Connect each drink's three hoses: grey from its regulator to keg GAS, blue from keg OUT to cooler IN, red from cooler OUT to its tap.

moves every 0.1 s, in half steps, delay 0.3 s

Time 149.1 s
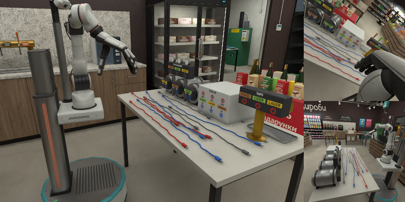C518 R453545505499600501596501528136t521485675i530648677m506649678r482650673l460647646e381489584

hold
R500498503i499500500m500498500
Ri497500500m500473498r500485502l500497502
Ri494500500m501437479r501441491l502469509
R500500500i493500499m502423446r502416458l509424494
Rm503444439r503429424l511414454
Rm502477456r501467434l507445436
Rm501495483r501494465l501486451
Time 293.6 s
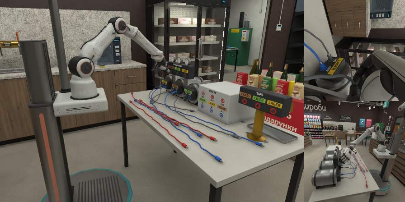C518 R535586709570564533456500590000t526553652i527573654m509562595r486558585l470557576e444489597

R512486505r499502498l500501498
R507488499m500501498r499502498l500501499
R499488496m500501499
R495488494r500502499
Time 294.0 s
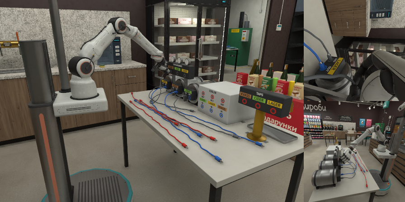C518 R535586709570563533457500590000t526553652i527573654m509563590r486559581l469559573e444488597

R495490494t503527485i506474482
hold
Rt502525486i505476484
R500492497t502522488i505478486m500500501
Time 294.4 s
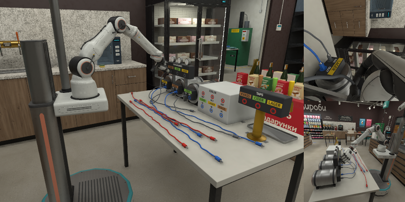C518 R535586708570563533457500590000t526554653i527573656m509564589r486561580l469559572e443487597

Rt501520490i504480488
Rt501514493i503487492m500500503r500499502l501499502
Rt499503498i500502498m500498509r500498505l501498504
Rt499495500i499512500m500499510r500495510l501497510
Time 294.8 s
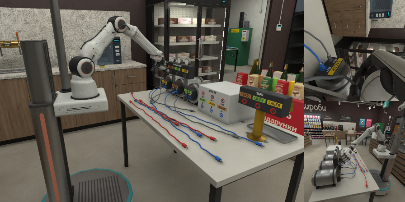C518 R534586708570563533457500590000t526553654i527573656m509564589r486561580l469559572e443487597

Rt498493501i498513501m500499506r500497511l500498506
Rt498493501i498511501m500500503
Rt499497501i499504501m499500503r500501504l500500502
Rl501499504
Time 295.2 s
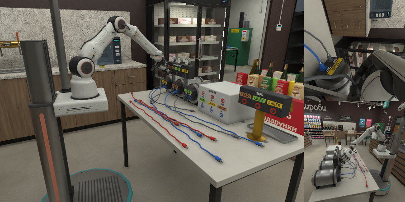C518 R535585708570563534457500590002t525549654i526583656m509563599r486556589l470556581e443487596

R496496495t501499500i500501500m500500503
R489474491500502500500t501495500i500504500m500500503
R484454482502504499500m500500503
R493458461505506493500t500496500m500500503
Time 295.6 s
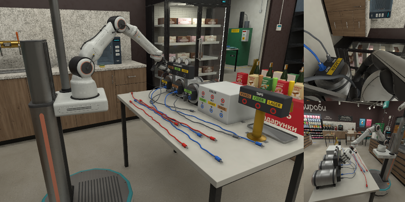C518 R534585708570563533457500590008t524546655i525588657m509562602r486557593l470555584e443486596

R510480438508510488500
R521492426510512487500
R526498423510512484500
R530502419510512481500
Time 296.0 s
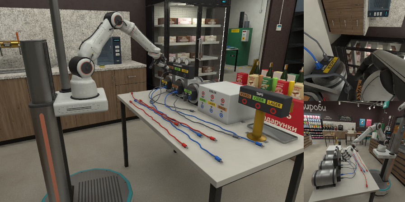C518 R533578702573560533460499592014t525541655i525592657m509562605r486557593l470555584e439481593

R534506410511514480500
R537506402513516478500
R539506398513518478500
R541506394515518477500
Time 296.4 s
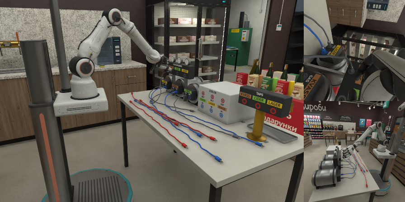C518 R541577683584546530469495595015t525541655i525592657m509562606r486557593l470555584e438476585

R540506397515518477500
R539508398512518477500
R539508398512518477500
R539510398511516480500
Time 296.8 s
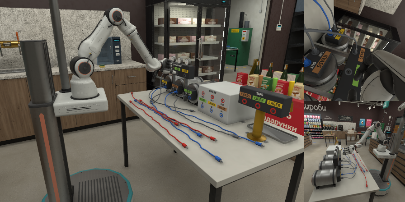C518 R550578660593529523479488597015t525541655i525592657m509562606r486557593l470555584e443477580

R540510400511516482500
R542512398511518485500
R540514400511518488500
R540514402509518489500
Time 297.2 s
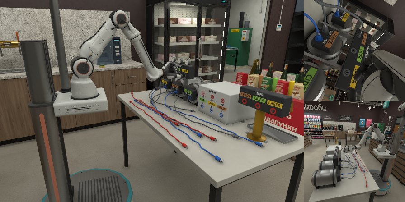C518 R559579638598513514488482598015t525541655i525592657m509562606r486557593l470555584e452482575

R540514402509518492500
R542516401507518496500
R542518401506518498500
R540518402506518500500
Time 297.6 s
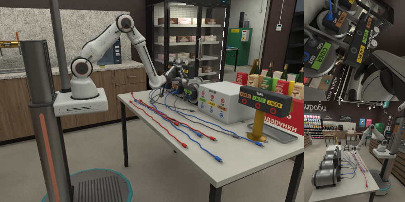C518 R568581616600506502499476597015t525541655i525592657m509562606r486557593l470555584e460488569

R538518404504518505500
R537518405504516507500
R537520405502516509500
R538520404502518511500
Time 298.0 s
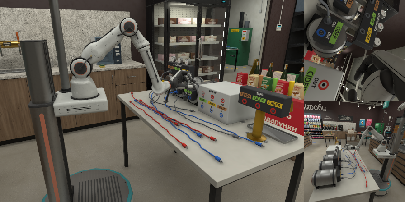C518 R577586594599507490512472595015t525541655i525592657m509562606r486557593l470555584e465492561

R538524404502518514500
R540524405503518516500
R540524405501516520500
R538524406501516523500
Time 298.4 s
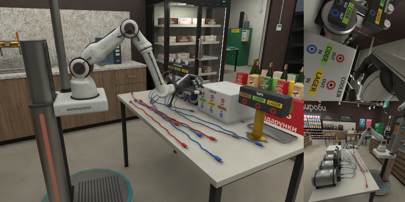C518 R586591572596515478526472592015t525541655i525592657m509562606r486557593l470555584e467494553

R538524406502516524500
R540526408501516526500
R540526408501516526500
R540528408501516526500
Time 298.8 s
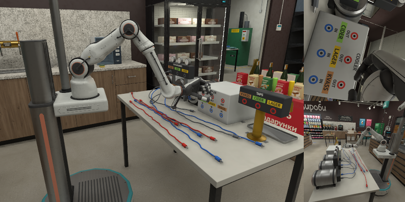C518 R594598551589530467541476588015t525541655i525592657m509562606r486557593l470555584e468495545

R540528408501516526500
R541526409501516526500
R541526409501516526500
R542526411501514526500
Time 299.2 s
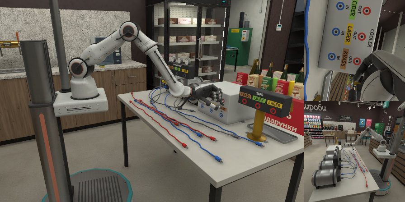C518 R603606530578546457555485582015t525541655i525592657m509562606r486557593l470555584e470499539

R538536415501514523500
R533548424500514521500
R521554453500510513500
R508550482500506503500
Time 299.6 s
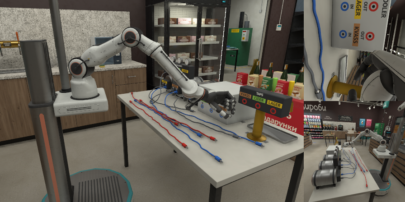C518 R612614509562559449566496575015t525541655i525592657m509562606r486557593l470555584e474508533

R500534500
R498512504
hold
R497498503500500500500
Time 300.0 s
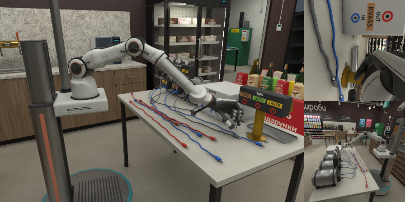C518 R614626502555563446570500571015t525541655i525592657m509562606r486557593l470555584e477518531

hold
Rt500503500i500498499
R496510501t500507500i500494499
R492526499
R490540498t500504500
R493540498i501495500
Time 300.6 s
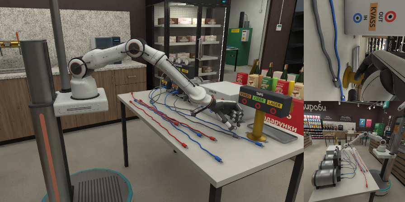C518 R614626503556563446570500571014t525541655i525592657m509562606r486557593l470555584e477518531

R494534500t500501500
R497524500t500502500
R489512496t500503500i500498500
R479502491t500504498i500496498m500500499r500500499l500500499
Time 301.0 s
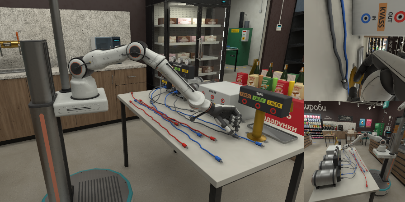C518 R613633502555563446570500571005t525548655i525586656m509562606r486557593l470555584e479523530

R474496488t500499500i499500500m499500500r500500501l500501500
R474496491t500501499i500498499r499500500
R482482494t500499500i500501500l500500501
R493456498t500496500i500505500
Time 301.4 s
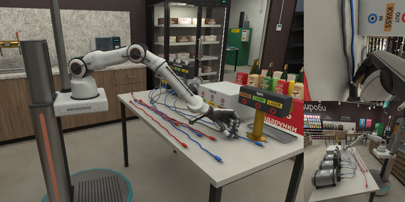C518 R610637501556563446570500572000t525551654i526581656m509562605r486557593l470555584e478523529

R497444500t500491501i499509501
R497446500i498509501
R497464500t500494501m501500500
hold
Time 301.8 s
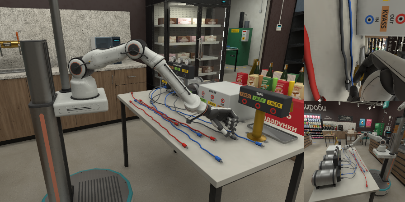C518 R607631500556562446570500572003t525548654i526584656m508562606r485557594l469555585e476516529

R498496501i500501500
hold
hold
hold
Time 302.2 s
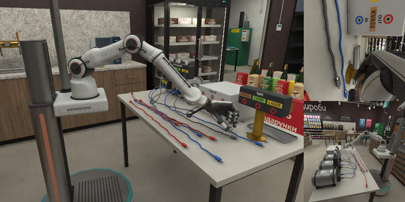C518 R607626500556563446570500572015t525541655i524592657m509562606r485557594l469555585e475513529

R497498503
hold
R497498503
hold
hold
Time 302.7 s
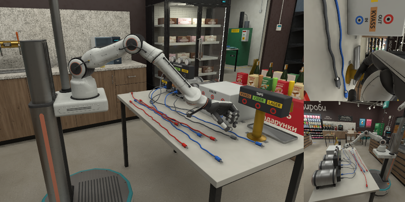C518 R607625500556563446570500572015t525541655i525592657m509562606r485557594l469555585e475513529

R501516502500508500500
R506536500500514500500
R506552500500516500500l501500500
R504552499500516500500
R500546500500512500500
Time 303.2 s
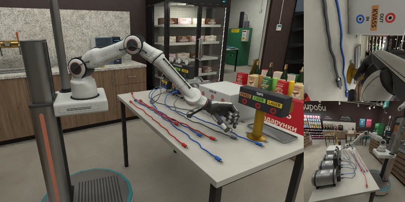C518 R608630500552563443573500568015t525541655i525592657m509562606r485557594l469555585e476516530

R498530501
R498512501
hold
hold
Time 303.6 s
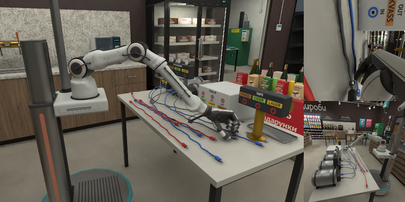C518 R608639499547564439579500561015t524541655i525592657m509562606r485557594l470555585e479524532

Rt501503500i500497500
Rt501505500i501495500
Ri501495500
Ri501494500
Rt500502500i500494500
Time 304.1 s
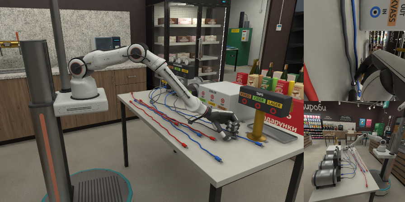C518 R608640499548563439579500562012t524543655i525590657m509562606r485557594l470555585e479524532

Rt500502500i500494499
Rt501503500i501494499
Rt501503500i501494499
Rt501504500i501494500
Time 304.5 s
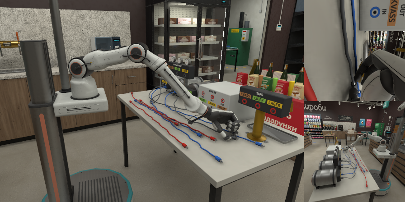C518 R609639500548563439579500562006t524546655i525585657m509562605r485557594l470555585e479524532

Rt501505498i501494497m499500499l500500499
Rt502517492i503483490m500500496r500500496l500501497
Rt504528485i506473482m500499495l501500496
Rt504530483i506471481m500500495r500500496l501501496
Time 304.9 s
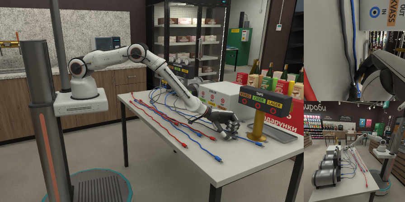C518 R609639500548563439579499562003t524548655i525582658m509562605r485557594l470555585e479524532

Rm500500495r500500496l501501496
Rm500500496r500501496
Rt505530483i506470480m500500496r500501496l501501497
Rm500500496r500501496l500501497
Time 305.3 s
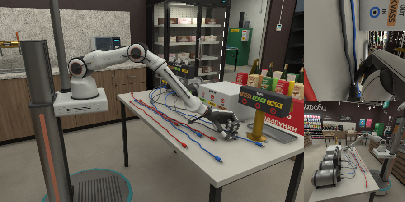C518 R609639500548563439579499562001t524549655i526582657m509562599r486557589l470557580e479524532

R494500500
R494478500498498501500m500500496r500501496l500501497
R494450502498496501500
R484420519500490500500m500501497r500501497l500501497
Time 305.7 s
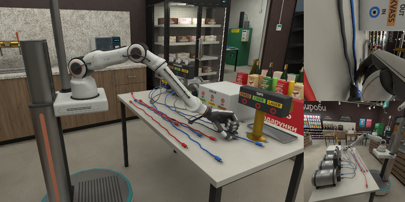C518 R609639500548563439579499562001t523550655i526581657m509562594r486558584l469558576e479524532

R470408536500486500500
R459412551501484502500t505528485i506472482m500502498r500502498
R451418560500482503500t505530482i506470479
R450422564500482503500r499502499
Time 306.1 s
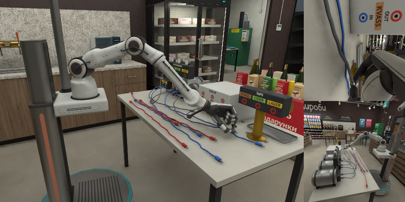C518 R605625503552563442575500567001t523550655i526581658m509563590r486559580l469559573e475511533

R450422564501482502500t506531482
R450422564501482502500
R448424563501482502500
R448422566501482502500
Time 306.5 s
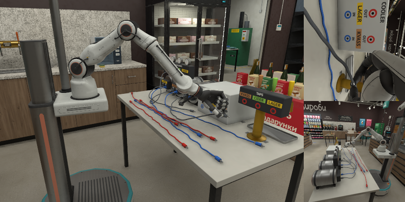C518 R596608517560563450564500576001t523550655i526581658m509564589r485561579l469559572e464492537

R448422566501482504500
R450422564501482504500
R450422561501482502500
R450422564501482502500
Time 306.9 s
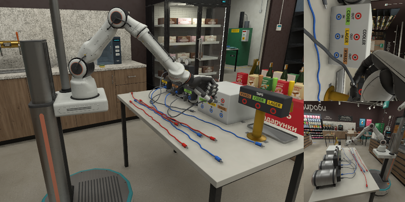C518 R585591532566563458553500585001t523550655i526581658m509564589r485561579l469559572e451478541

R448422566501482502500
R450424564501480502500
R451424566501480502500
R451432569501480504500
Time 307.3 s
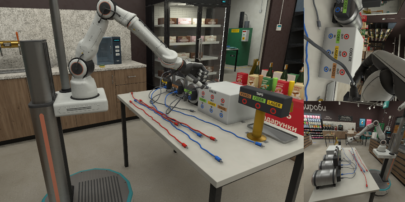C518 R576576544570563466543500590001t523550655i526581658m509564589r485561579l469559572e440470544

R452438576501480504500
R454450584501480502500
R455460592501478502500
R459476596501478502500
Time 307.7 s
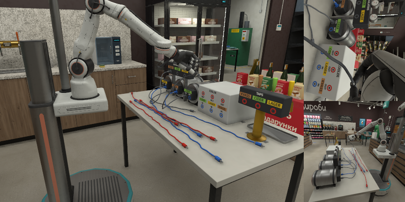C518 R565560561574563478528501596001t523550655i526581658m509564589r485561579l469559572e423461549

R464490599501480502500
R470502603501480502500
R472510603500480500500
R472518603502478499500
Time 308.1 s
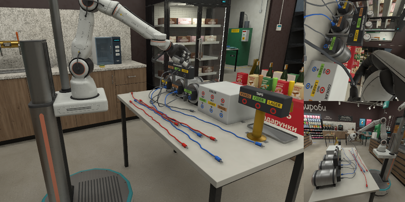C518 R556554583576564490513501599001t523550655i526581658m509564589r485561579l469559572e416459551

R474520602503480500500
R474522602501480502500
R475520600501480502500t505528484i505472481
R475520600503480500500t506530482i506470479
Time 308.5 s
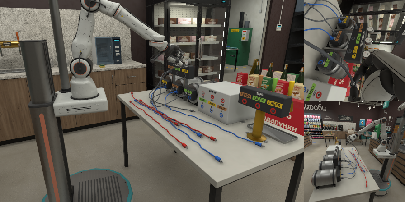C518 R551558606577564501499501600001t523550655i526581658m509564589r485561579l469559572e418460555

R475520600503480500500
R475520600503480500500
R477520602503480500500
R477520599502480499500
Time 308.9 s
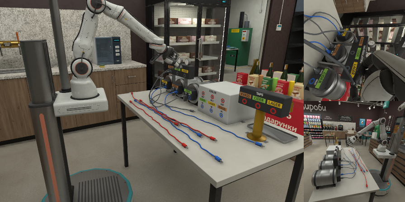C518 R546562626576564510486501599001t523550655i526581658m509564589r485561579l469559572e421461559

R475520600502480499500
R475520600503480500500
R477520602503480500500
R481520598503480500500
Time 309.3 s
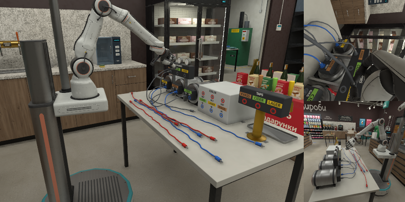C518 R541568652574564522471501596001t523550655i526581658m509564589r485561579l469559572e429466568

R489520594503482500500
R511518567503488500500
R526514536503492500500
R522506513
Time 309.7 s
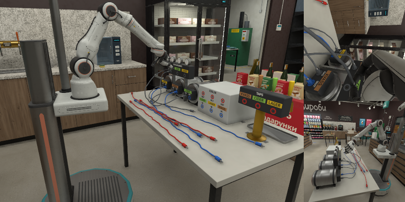C518 R537573675570564532458501591001t523550655i526581658m509564589r485561579l469559572e436472578

hold
Rt506529483i506472480
Rt505525487i505475484m500501498r500501498l500501499
Rt504521489i504479487m500501496r500501497l500501498
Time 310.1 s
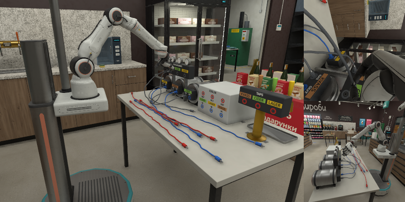C518 R541575680568564534455500589001t523550655i526581658m509564589r485561579l469559572e441476581

R500498497t503517492i503483490r500502497l500501498
R502498496t503515493i503484491m500500499r500501499l501500500
R503498495m500500502r500500501
hold
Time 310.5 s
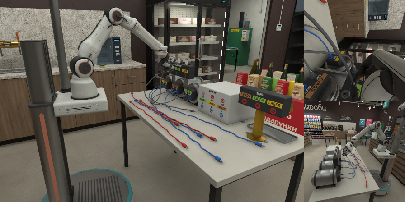C518 R541575680568564535455500589002t523549655i525581658m509565586r486562577l468561570e441476581

R499496496
hold
Rm500499501r500500501l501499501
R502508499
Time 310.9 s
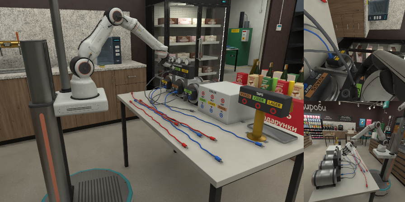C518 R541575680568564535455500589002t523549655i525581658m509565588r486562578l468560571e441476581

R508528501498500504500
R517540504
R522536507498500504500t503517492i503483490
R518522508t503520490i504480488
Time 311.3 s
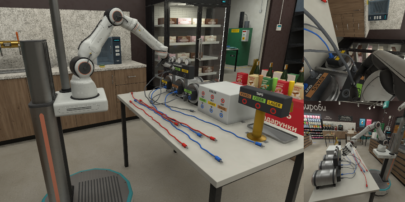C518 R542578680568565534455500589002t523549655i525581658m509564588r486561579l469560572e443478582

R508506503t504522488i505478486
Rt504523488
Rt504518491i503481489m500501499r499501499l500501499
Rt503515493i503484491
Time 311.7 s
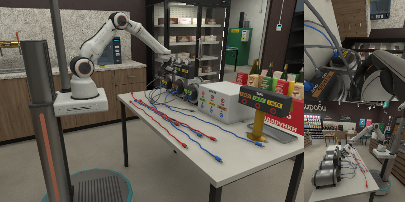C518 R546584682566567534455500589001t523550655i526581658m509564588r486561579l469559572e447482584

hold
Rm500499501l501499501
hold
hold
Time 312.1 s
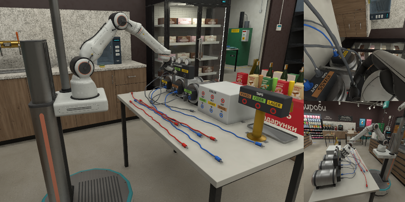C518 R546584682566567534455500589002t523549655i525581658m509564589r485562579l468560572e447482584

R501498502
R504500505502500499500r500499500
R505500506
R505500503
R506496500
R507494499t503516492i504483490
Rt503520490i504480488
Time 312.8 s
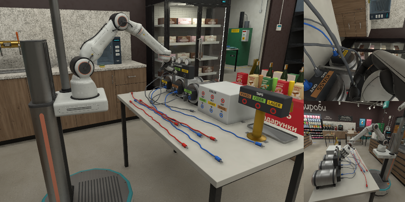C518 R547585683567566534455500589002t523549655i525581658m509564589r485561579l469559572e448483585

Rt503522489i504478486
Rt503525488i502475484
Rt504527486i503473482
Rt505530483i505470479
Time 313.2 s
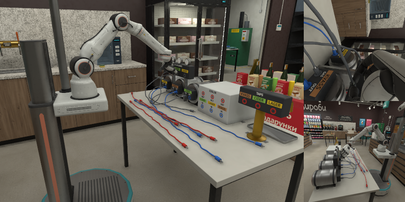C518 R547584683567566534455500589001t524550654i529581658m509564589r485561579l469559572e448484585

hold
hold
R495496494
R481494487
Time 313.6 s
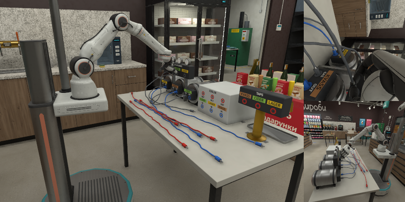C518 R547584683567566534455500589001t523550655i526581658m509564589r485561579l469559572e448484585

R473478484502502496500t505529484i506471480
R473460484502506493500t504525486i505475483m500501499r500501499l500501499
R478456487502508496500t503521489i504478486m500501498r500501498
R487466490502506499500t504523488i505476485m500500499r500501499
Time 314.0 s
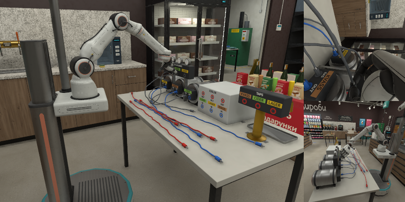C518 R545584682567566534455500589001t523550655i526581658m509564589r485561579l469559572e446481584

R493480495t503520490i503479487m500500499
Rt503516493i503483490r500501499
Rt503514494i503484491r499500500
Rm500500501l501499501
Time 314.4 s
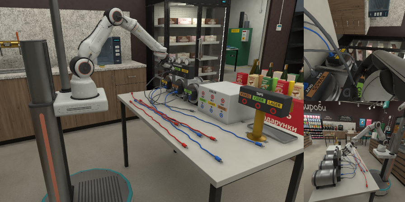C518 R542576680571563532459500591002t523550655i526581658m509564587r486562578l468560571e440476581

hold
hold
hold
hold
